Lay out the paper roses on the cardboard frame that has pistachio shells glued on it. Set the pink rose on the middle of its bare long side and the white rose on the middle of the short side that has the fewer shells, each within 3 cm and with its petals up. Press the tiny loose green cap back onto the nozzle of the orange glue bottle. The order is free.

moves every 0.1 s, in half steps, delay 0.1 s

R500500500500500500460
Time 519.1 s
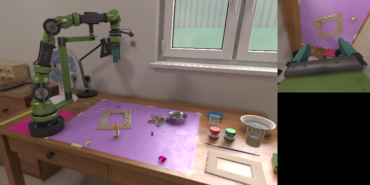C519 R468540506503600499500499400094e397496475

R504506491
R512516479501500497500
R521528461502498495500
R529540443501496493500
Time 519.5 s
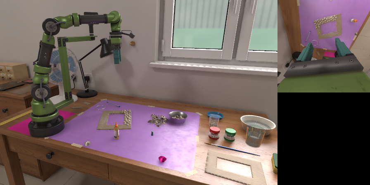C519 R470544501504600499500499400060e396496474

R536548433501496488500
R538550429502496486500
R539552427502494486500
R539552427502494486500
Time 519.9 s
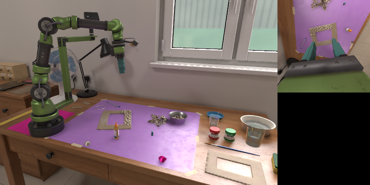C519 R479555486514599501504500400054e395495470

R538552425503494483500
R538552425503494483500
R539550427502494481500
R539550427502494481500
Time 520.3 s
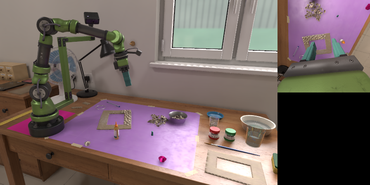C519 R487567469526596504509502400054e396495467

R539552427504492480500
R539552427504492480500
R538552428503492479500
R537552426503492479500
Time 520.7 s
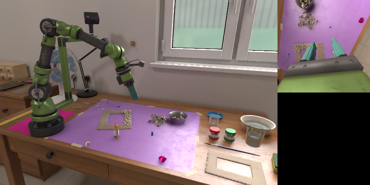C519 R496579453540591509515503401054e403497464

R538550425502494481500
R539550427502494481500
R538552428502492481500
R538552428502492481500
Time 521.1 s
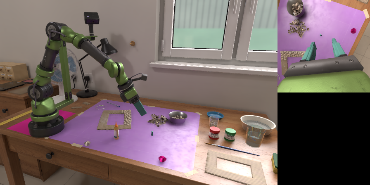C519 R504590436552585512521502402054e413502454

R539552427504494482500
R539552427503494483500
R538552429501494484500
R538552429502494486500
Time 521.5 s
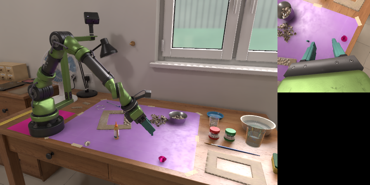C519 R513602419561577517525501403054e421512438

R538550429503494487500
R535546436503496487500
R528538448
R521526465500498496500
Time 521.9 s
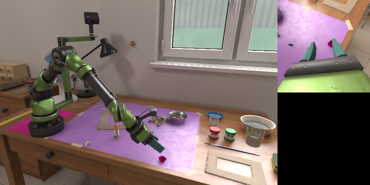C519 R520613405566572520528500404054e427526426

R513514480
R506508490
R504504496
hold
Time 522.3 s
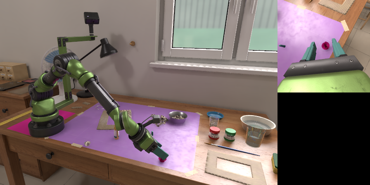C519 R522615402567571520529500404054e429530423

R500500500
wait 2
R502502499
R507510501
R510520502500500500491
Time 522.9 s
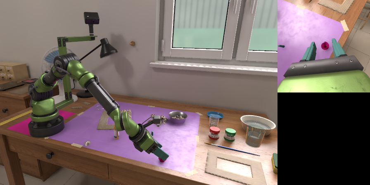C519 R523616402567571520529500404054e429530423

R509524500
R506524499
R503518501
R500510500
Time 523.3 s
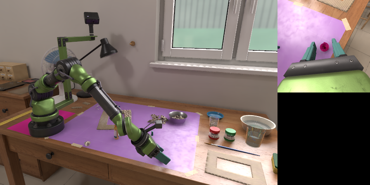C519 R524621402567571520529500404045e431534422

hold
hold
R500500500500500500479
hold
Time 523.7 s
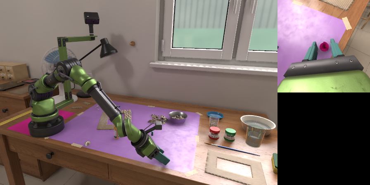C519 R524621402567571520529500404032e431534422

hold
hold
hold
hold
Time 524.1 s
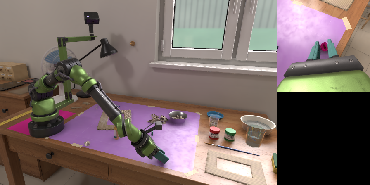C519 R524621402567571520529500404026e431534422

hold
R500484500
R498462501500498500500
R493436508500492500500
R484420521500486500500
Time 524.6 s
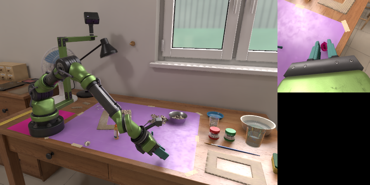C519 R523613403567571522531500405025e429530424

R469422540500480500500
R453434557500476500500
R442454572502474499500
R437472581503472501500
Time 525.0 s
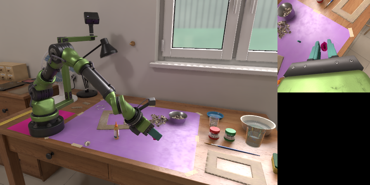C519 R514599414563571533547500412025e421517429

R432488583501470502500
R430496584500468500500
R431500586500466500500
R431502586500464500500e470478511
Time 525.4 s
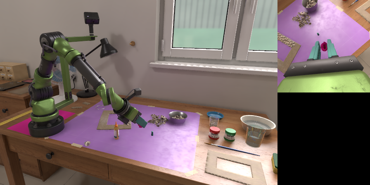C519 R499597433553571546566499425025e413509434

R430502584501464502500
R430502584501464502500
R430502584500462500500
R430502584500462500500
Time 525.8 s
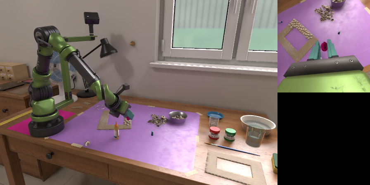C519 R483597451539571559584499445025e407504438

R430500584501464502500
R430500584501466502500
R430502584500466500500
R429502582503468501500
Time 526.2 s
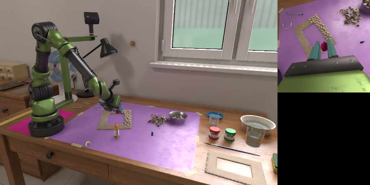C519 R468597470522571566595499470025e403500444

R431510581501470502500
R435520580500472500500
R439540571500474500500
R445558561500476500500
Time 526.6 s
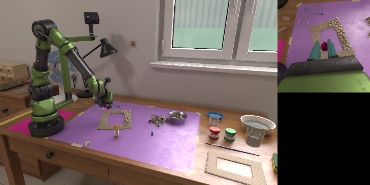C519 R453602487507571570600500491025e402499448

R462570544501480502500
R479574524501486502500e566544458
R490558512500492500500
R497538504
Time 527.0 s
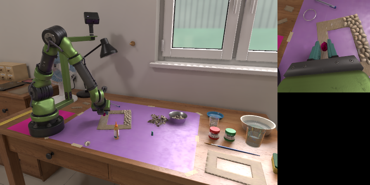C519 R447617494498571571600500502025e415507441

R502522499
R502512499
R500506500
hold
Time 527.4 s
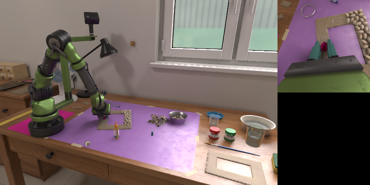C519 R447620494498571570600500502025e418509439

hold
R499500498500500500521
hold
hold
hold
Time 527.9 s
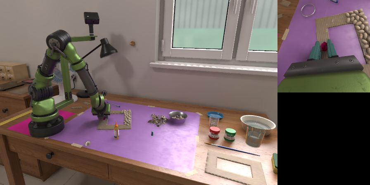C519 R447620494498571570600500502025e418509439

hold
hold
hold
hold
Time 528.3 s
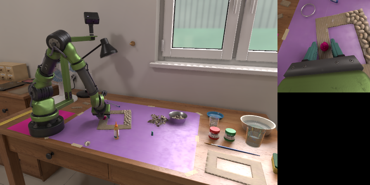C519 R447620494498571570600500502046e418509439

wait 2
R502480499
R504458496
R514436488500508500500
R528420479500516500497
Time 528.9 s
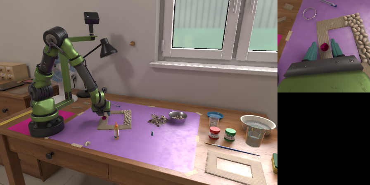C519 R449612493500571570600500500046e411504443

R548424467500524500500
R567440455500530500500
R578460450502534499500
R583478447502536499500
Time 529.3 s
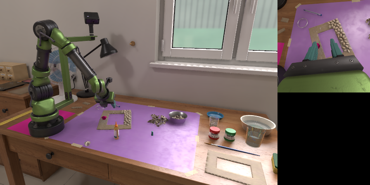C519 R462598484515571568598500478043e402499448

R584492449500536500500
R580500451500536500500
R579506452500536500500
R579510452500536500500
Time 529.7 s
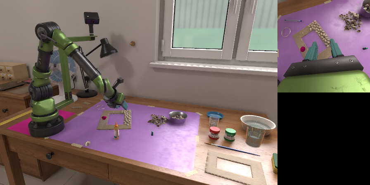C519 R480598472533571562588500453043e407502444

R578516450499538498500
R578522450499538498500
R581530448499536498500
R583538447500534500500e546538472
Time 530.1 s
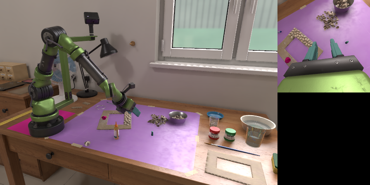C519 R498603461549571550571500430043e415507441

R577544448500530500500
R569544454499526498500
R551536468499518498500
R532526479
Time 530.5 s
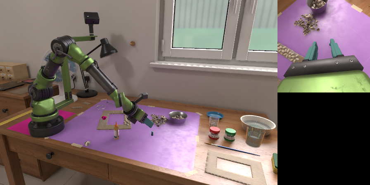C519 R513612452558571540557500418043e425516436

R518516487500504500500
R510508493
R504504498
hold
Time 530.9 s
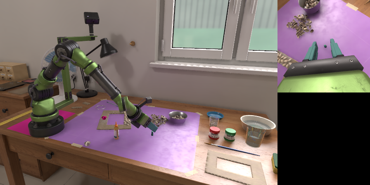C519 R516614449558571539556501417043e427519435

hold
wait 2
R506510504
R512522505500500500485
R509526504
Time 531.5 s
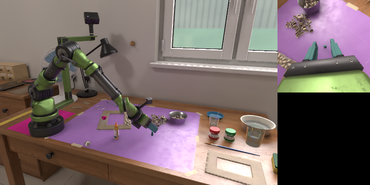C519 R517616450558571539556500417043e428521434

R504526503
R500520500
R500510500
R500504500
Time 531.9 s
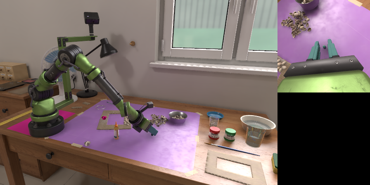C519 R517621450558571539556500417028e430523433

hold
R500500500500500500472
hold
hold
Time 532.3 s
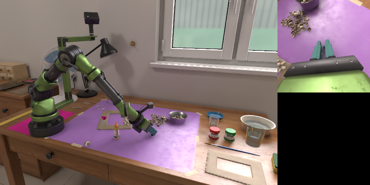C519 R517621450558571539556500417009e430524433

hold
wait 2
R500482500
R499462498
R495440498500502500500
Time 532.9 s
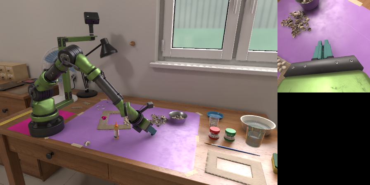C519 R517618450559571539556500417009e429521434

R487422502500504500500
R469414505500506500500
R450418503500506500500
R428438505500506500500
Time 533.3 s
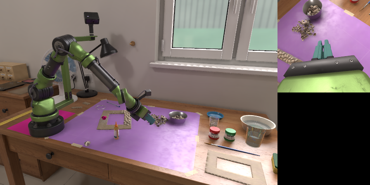C519 R512601451560571537552500415009e417508442

R411460506500508500500
R403480508500508500500
R401496507501506502500
R403504508501504502500
